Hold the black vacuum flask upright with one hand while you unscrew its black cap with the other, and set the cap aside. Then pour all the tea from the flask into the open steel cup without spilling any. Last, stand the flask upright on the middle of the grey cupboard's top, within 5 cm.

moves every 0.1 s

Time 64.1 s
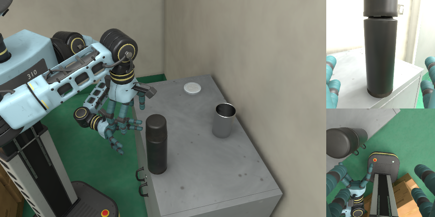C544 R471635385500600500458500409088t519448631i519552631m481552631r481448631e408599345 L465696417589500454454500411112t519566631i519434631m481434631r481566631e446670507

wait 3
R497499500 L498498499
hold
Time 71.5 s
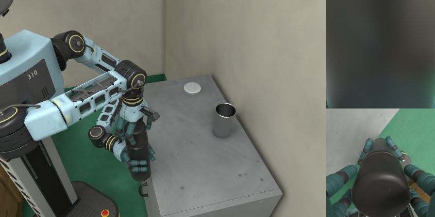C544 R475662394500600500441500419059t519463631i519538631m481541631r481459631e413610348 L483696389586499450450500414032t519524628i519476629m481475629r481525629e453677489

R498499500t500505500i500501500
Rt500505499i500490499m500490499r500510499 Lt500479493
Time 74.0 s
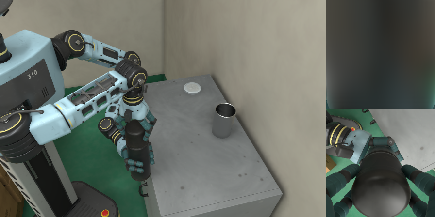C544 R475662394500600500598500478052t521466630i519534631m481538631r481462631e414614348 L481696387567501426426500433032t519524628i519476629m481475629r481524629e456668497

R498499499500431500500i501458483m501456484r501544484 L497498500499511501500
R498499498501431500500i501458483m501456484r501544484 L496498499499511500500
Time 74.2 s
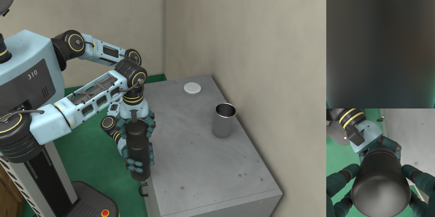C544 R475662395500600500598500519052t521466630i519534631m481538631r481462631e414615348 L481696386563502422422500437032t519524628i519476629m481475629r481525629e457666499

R498499498501432500500i501458483m502456484r501544484e500503499 L496498499499511500500
R498499498500432500500i502458483m502456484r502544484 L496498499499511500500
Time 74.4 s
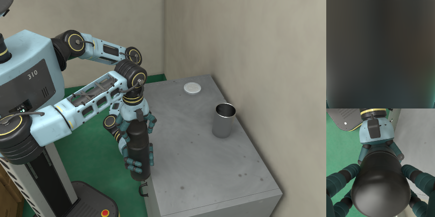C544 R475662394500600500583500555052t521466630i519534631m481538631r481462631e414616348 L480696386558502418418500442032t519524628i519476629m481475629r481525629e457665500

R498499499500431500500i502458483m502456484r502544484 L496498500499511500500
R498499499500431500500i502458483m502456484r502544484 L496498500499511499500e505488505
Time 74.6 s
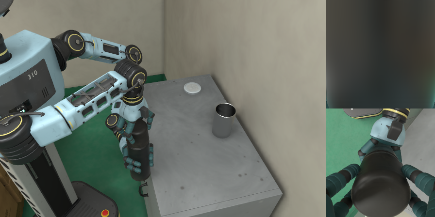C544 R474662394500600500555500584052t521466630i519535631m481538631r481462631e414616348 L480696386552502415415499448032t519524628i519476629m481475629r481525629e458663501

R499499499500431500500i502458483m502456484r502544484 L496498500499511499500
R499499499500431500500i502458483m502456484r502544484e500502501 L496498499499511499500
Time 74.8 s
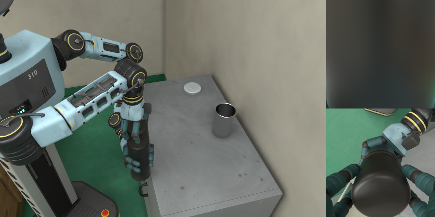C544 R475662394500600500517500598052t521466630i519535631m481538631r481462631e414616348 L479696386547501412412499453032t519524628i519476629m481475629r481525629e459661502

R499499499500431500500i502458483m502456484r502544485 L496498499500511499500
R498498499500431500500i502458483m502456484r502544485 L496498499500511499500
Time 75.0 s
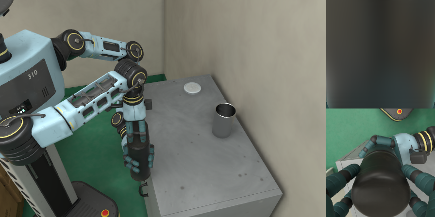C544 R475662394500600500477500597052t521466630i519535631m481538631r481462631e414617348 L479696385541501409409498459032t519524628i519476629m481475629r481525629e459660503

R498499499500432500500i502458483m502456484r502544484e500501501 L496498500500511499500
R498499500500432500500i502458483m502456484r502544484 L496498499500511499500
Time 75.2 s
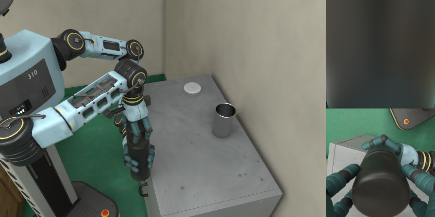C544 R475662394500600500441500581052t520466630i519535631m481538631r481462631e414617348 L478696385535501406406498465032t519524628i519476629m481475629r481525629e460658503

R498499500500431500500i502458483m502456484r502544484 L496498499500511499500
R498499500500431500500i502458483m502456484r502544484 L496498499501510499500
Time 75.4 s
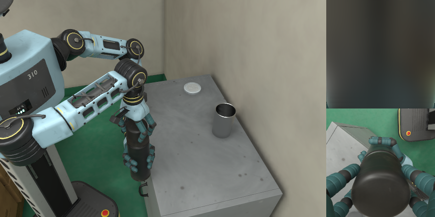C544 R475662394500600500414500551052t520466630i519534631m481538631r481462631e414617348 L478696385529500404404499471032t519524628i519476629m481475629r481525629e460657503

R498499500500432500500i502458483m503456484r503544484e500500502 L496499500501510499500
R497499499500437500500t497527492i503458483m503456484r503544484 L496499499501510499500
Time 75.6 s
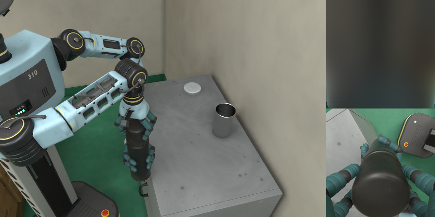C544 R475662394500600500401500514052t520466630i519534631m481538631r481462631e414618348 L477696385524500403403499476032t519524628i519476629m481475629r481525629e461656504

R497498500500444499500i503458483m503456484r503544484 L497499499501509500500
R497496499500456500500i503458483m503456484r503544485 L497499499501507500500
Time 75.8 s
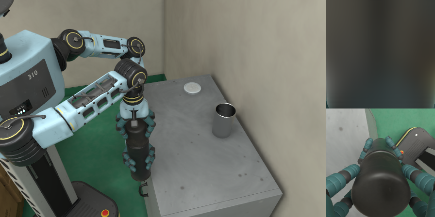C544 R475661394500600500402500482052t520466630i519534631m481538631r481462631e414618348 L476696385519500402402500481032t519524628i519476629m481475629r481525629e461655503

R498494500500467500500i503458483m503456484r503544484 L498499500502505500500
R498495500500480500500i503458483m503456484r503544484
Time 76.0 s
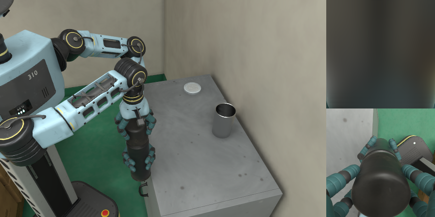C544 R475661394500600500407500464052t519466630i519534631m481538631r481462631e414618348 L476696385516500401401500484032t519524628i519476629m481475629r481525629e462655503

Ri503458483m503456484r503544484
Ri503458483m503456484r503544484
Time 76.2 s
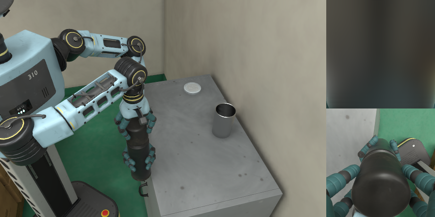C544 R475660394500600500408500460052t519466630i519534631m481538631r481462631e414618348 L476696385516501401401500484032t519524628i519476629m481475629r481525629e462654503

Ri503458483m503456484r503544484
R497499499i503458483m503456484r503544484
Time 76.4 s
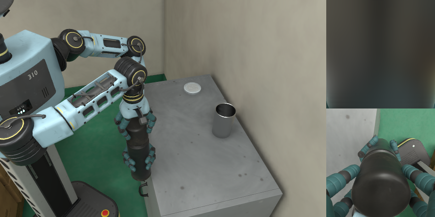C544 R475660394500600500409500460052t519466630i519534631m481538631r481462631e414618348 L476696385516501401401500484032t519524628i519476629m481475629r481525629e462654503

Ri503458483m503456484r503544484
Ri503458483m503456484r503544484
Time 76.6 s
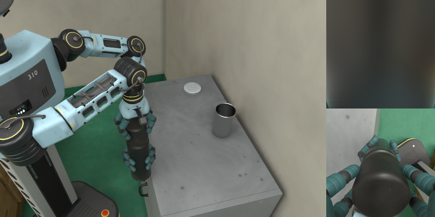C544 R475660394500600500409500460052t519466630i519534631m481538631r481462631e414618348 L476696385516501401401500484032t519524628i519476629m481475629r481525629e462654503

R497500500i503458483m503456484r503544484
R498503500i503458483m503456484r503544484
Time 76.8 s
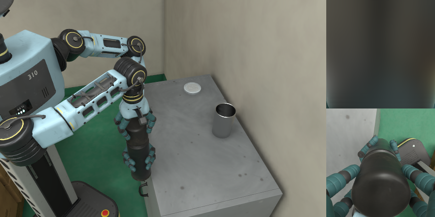C544 R475660394500600500408500460052t519466630i519534631m481538631r481462631e414618348 L476696385516501401401500484032t519524628i519476629m481475629r481525629e462654503

R498504500t499515498i502477495m502476496r502524496
Rt500500501i500499500m500499500r500499500
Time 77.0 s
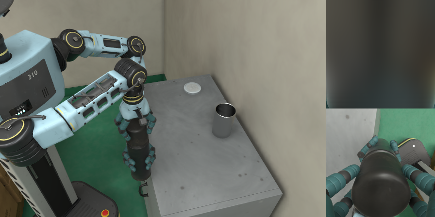C544 R475661394500600500408500460053t519465631i519535631m481538631r481462631e414618348 L476696385516501401401500484032t519524628i519476629m481475629r481525629e462654503

Rt500498500i500502500m500502500r500498500
Rt500497500i500504500m500504500r500496500
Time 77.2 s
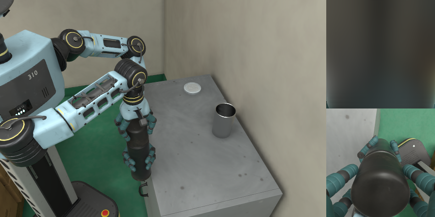C544 R475661394500600500408500460057t520463631i519536631m481540631r481459631e414618348 L476696385516500401401500484032t519524628i519476629m481475629r481525629e462654503

Rt499490500i500511500m500510500r500491500 Lt500479494m500535484
Rt499488500i500513500m500511500r500489500
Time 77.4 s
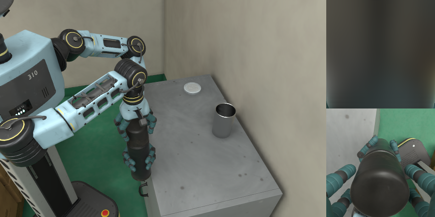C544 R475661394500600500408500460067t519458631i519542631m481545631r481455631e414618348 L476696385516500401401500484032t519524629i519476629m481475629r481525629e462654503

Ri500509500m500505500r500493500
Rt500497500i500503500r500499500
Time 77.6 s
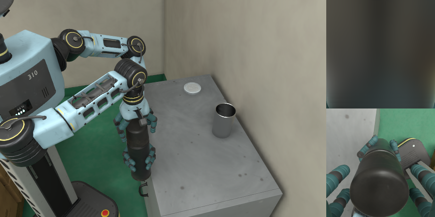C544 R475661394500600500408500460080t519451631i519548631m481548631r481450631e414618348 L476696385516501401401500484032t519524629i519476629m481475629r481525629e462654503

R497499499500510500500t500499500i500502500m500501500r500501500
R497499499500527500500m500501500
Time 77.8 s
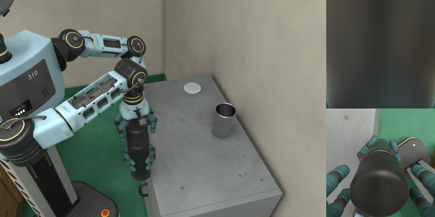C544 R475661394500600500406500465080t519452631i519548631m481548631r481451631e414618348 L476696385516501401401500484032t519524629i519476629m481475629r481525629e462654503

R498499499500543500500e500498501
R498499500500552500500
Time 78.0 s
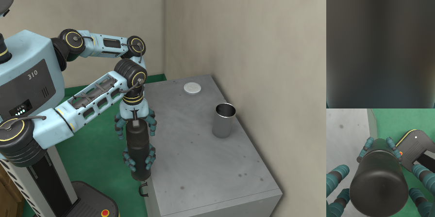C544 R475661394500600500400500491081t519451631i519549631m481549631r481451631e414618348 L476696385516501401401500484032t519524629i519476629m481475629r481525629e462654503

R498499500500555500500
R498500500500555500500e499497501
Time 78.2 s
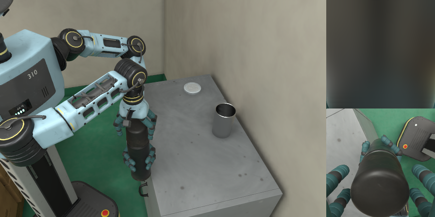C544 R475661394500600500401500515081t519451631i519549631m481549631r481451631e414618348 L476696385516501401401500484032t519524629i519476629m481475629r481525629e462654503

R497500499504545498500i500499500m500499500
R497499498511528495500
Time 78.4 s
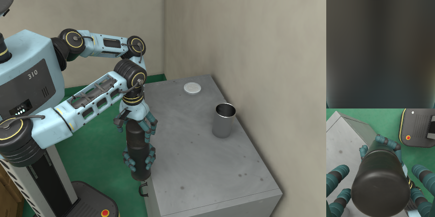C544 R475662394501600502412500548081t519451631i519549631m481549631r481451631e414617347 L476696385516501401401500484032t519524629i519476629m481475629r481525629e462654503

R497499498517512491500t500503500i500497500m500497500r500504500
R496499497520504488500t500506500i500491500m500491500r500510500
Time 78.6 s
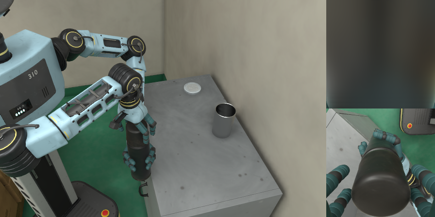C544 R475661394507599512415500553078t519453631i519547631m481547631r481453631e412619341 L476696385516501401401500484032t519524629i519476629m481475629r481525629e462654503

R496499497520501487500t500502500i500497500m500498500r500503500
R497500498521500487500t500499500i500501500m500501500r500499500
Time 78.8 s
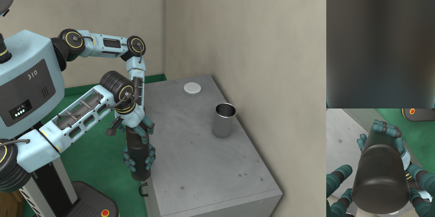C544 R475661394515596523416500554072t519455631i519543631m481544631r481457631e409622334 L476696385516501401401500484032t519524629i519476629m481475629r481525629e462654503

R497500498521499488500t500499500i500503500m500503500r500497500
R497500498521499488500
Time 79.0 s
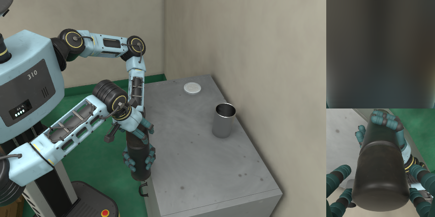C544 R475661394522591535416500554075t519454631i519546631m481546631r481455631e406626328 L476696385516501401401500484032t519524629i519476629m481475629r481525629e462654503

R497500498517500489500
R497500498511500493500
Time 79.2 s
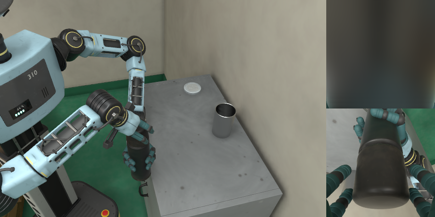C544 R475661394527587542416500554075t519454631i519546631m481546631r481454631e402631323 L476696385516501401401500484032t519524629i519476629m481475629r481525629e462654503

hold
hold
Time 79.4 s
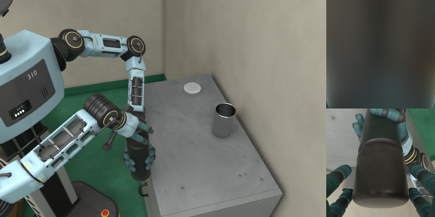C544 R474661394529584546416500554075t519454631i519546631m481546631r481454631e401633321 L476696385516501401401500484032t519524629i519476629m481475629r481525629e462654503

Rt500505500i500496500m500496500r500504500
hold
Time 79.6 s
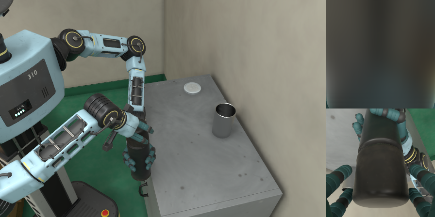C544 R475661394529584546416500553072t519456631i519545631m481545631r481456631e401633321 L476696385516501401401500484032t519524629i519476629m481475629r481525629e462654503

R498499500t500505500i500496500r500504500
Rt500505500i500496500m500496500r500505500
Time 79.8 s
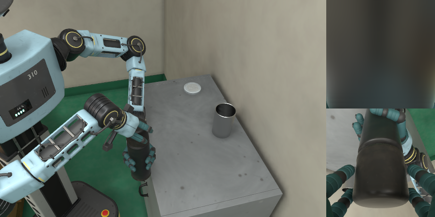C544 R475661394529584546415500553067t519459631i519542631m481543631r481458631e401633321 L476696385516501401401500484032t519524629i519476629m481475629r481525629e462654503

Rt500505500i500496500m500496500
Rt499500500i500496500m500496500r500505500
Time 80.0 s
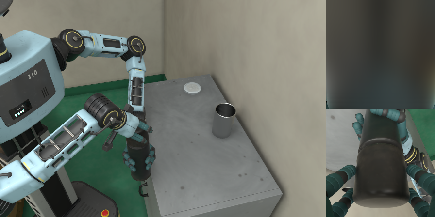C544 R475661394529584546415500553064t519461631i519542631m481541631r481460631e401633321 L476696385516500401401500484032t519524629i519476629m481475629r481525629e462654503

Rt500499500i500501500m500501500r500499500
Rt500511499i500483498m500484498r500517498
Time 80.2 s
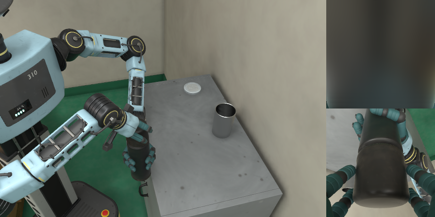C544 R475661394529584546416500553065t519460631i519541631m481541631r481459631e401633321 L476696385516500401401500484032t519524629i519476629m481475629r481525629e462654503

Rt500524495i500466492m500467492r500534492
Rt500532491i500454485m500455485r500546484
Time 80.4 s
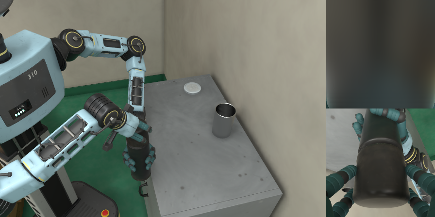C544 R475661394529584546415500553060t519463631i519539631m481539631r481462631e401633321 L476696385516501401401500484032t519524629i519476629m481475629r481525629e462654503

Ri500455485
Rm500456485
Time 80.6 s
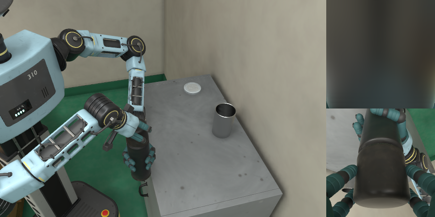C544 R475661394529584546415500553059t519464630i519540631m481539631r481463631e401633321 L476696385515501401401500485032t519524629i519476629m481475629r481525629e462654503

Rt499529492i500454484
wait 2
R498491500
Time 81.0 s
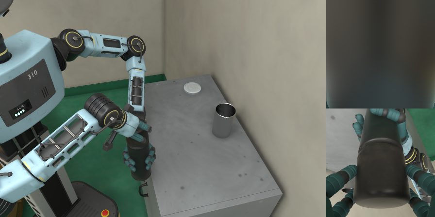C544 R475661394529584546415500553059t519464630i519540631m481539631r481463631e401633321 L476696385515501401401500485032t519524629i519476629m481475629r481525629e462654503

R498481500
R498464500e503481502
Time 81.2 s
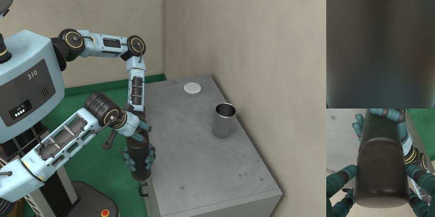C544 R475660394528585545415500553060t519464630i519539631m481539631r481463631e401632322 L476695385515500401401500485032t519524629i519476629m481475629r481525629e462654504

R499448499e505473505
R507438492501503499500e505468507 L501507503t500478491i500534484
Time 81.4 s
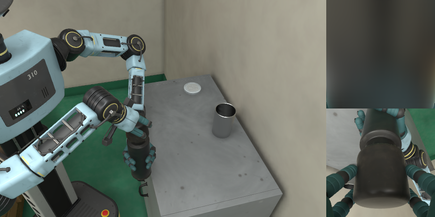C544 R475653394529584546415500553059t519464630i519539631m481539631r481463631e402628322 L477696385516502401401500484032t519524629i519476629m481475629r481525629e462653504

R517449482500506500500 L506499503499498500500
R531470472500511500500 L517498508500495501500
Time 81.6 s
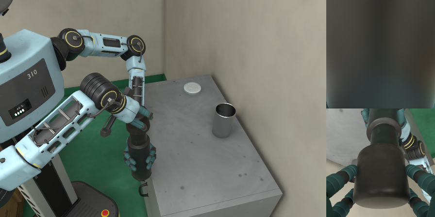C544 R477644392530584545417500556059t519464630i519539631m481539631r481463631e403623324 L477696385516501401401500484032t519524628i519476629m481475629r481525629e462654504

R540489466501514500500 L529497513500491501500
R544509466500517499500 L542497519500487502500
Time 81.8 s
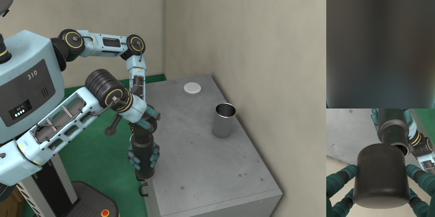C544 R484640386533584543421499561059t519464630i519539631m481539631r481463631e404621326 L482695387520501402402499480032t519524628i519476629m481475629r481525629e462653505

R542523470500518499500 L551497523500483502500
R536533477500518499500 L556496525499481503500
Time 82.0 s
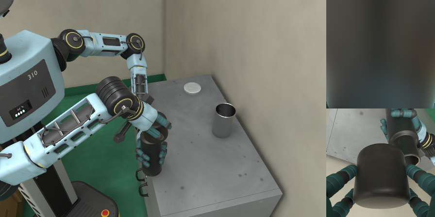C544 R492643381537584539428499569059t519464630i519539631m481539631r481463631e406622328 L490695391529501404404497471032t519524628i519476629m481475629r481525629e461652506

R530538482500518499500e508511509 L558495524499480504500
R525542488499517499500e505513508 L558495523498479505500
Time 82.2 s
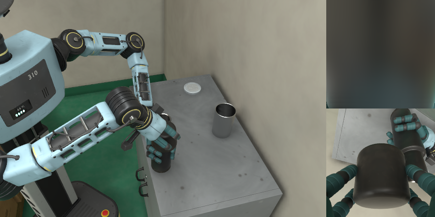C544 R498649378540584536435499576059t519464630i519539631m481539631r481463631e407624329 L501695395539500408408495461032t519524628i519476629m481475629r481525629e461652507

R521546492499516499500e506516508 L558494522498478506500
R518549497499515499500e507518511 L557493520496477507500
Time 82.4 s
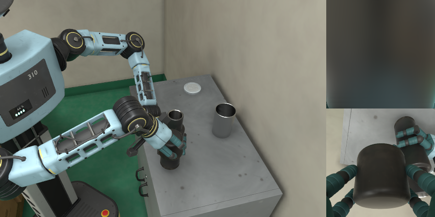C544 R502657376543584531442499582059t519464630i519539631m481539631r481463631e408626331 L511694399550500413414491450032t519524628i519476629m481475629r481525629e461652506

R515552501500514499500e506520511 L554492517495478508500
R511554504500513499500 L550492514494478509500
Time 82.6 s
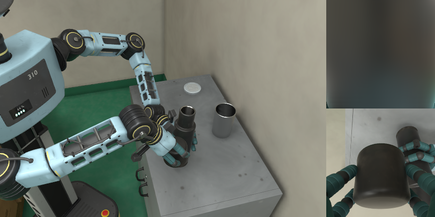C544 R506665376546584528449499586059t519464630i519539631m481539631r481463631e409629332 L521693402560500420421486440032t519524628i519476629m481475629r481525629e461652505

R508556506500512499500 L546492512492479509500
R505559508499511499500 L541493510491480510500
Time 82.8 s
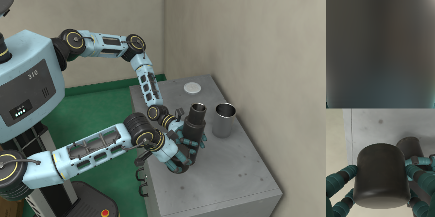C544 R508675377548584524456499590059t519464630i519539631m481539631r481463631e410633334 L530692404569500428430479432032t519524628i519476629m481475629r481524629e462654504

R503561510499511499500 L536493507489482511500e508507483
R500563511500509499500 L530494504487485512500t500479493r500465484e507507483
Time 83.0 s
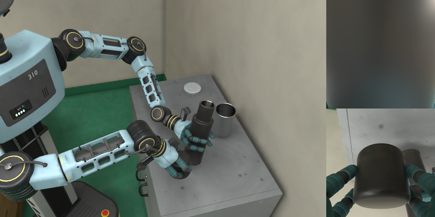C544 R509685378549584521461500592059t519464630i519539631m481539631r481463631e410637337 L537692406577500436439471427032t519524628i519476629m481475629r481524629e463655501

R498564511500508499500 L524496503485487512500e506507484
R497563510500506500500 L517499501485490511500e504508486
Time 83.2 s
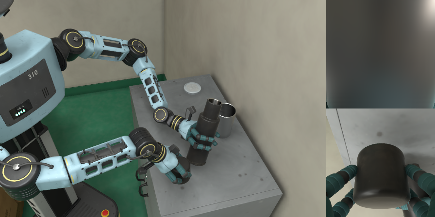C544 R510696380551584519466500594059t519464630i519539631m481539631r481463631e411641339 L542691407581500442447460425032t519524628i519476629m481475629r481524629e464656499

R496559508 L511501500486492510500
R496548505 L505501500489495508500
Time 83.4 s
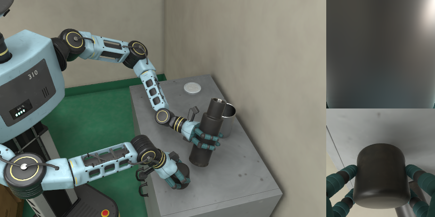C544 R510706381551584517469499595059t519464630i519539631m481539631r481463631e411646343 L545692407584500446453451427032t519524628i519476629m481475629r481524629e464657497

R496535503500501499500 L501501499492498506500
R496521502
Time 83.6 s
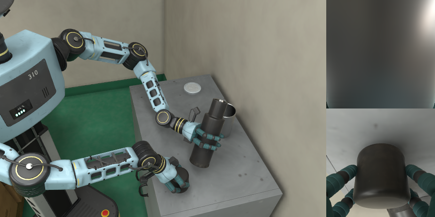C544 R509713382551584517469499595059t519464630i519539631m481539631r481463631e411649346 L545692407585500447456445429032t519524628i519476629m481475629r481524629e464658496

R497511500 L498499500498500502500
hold
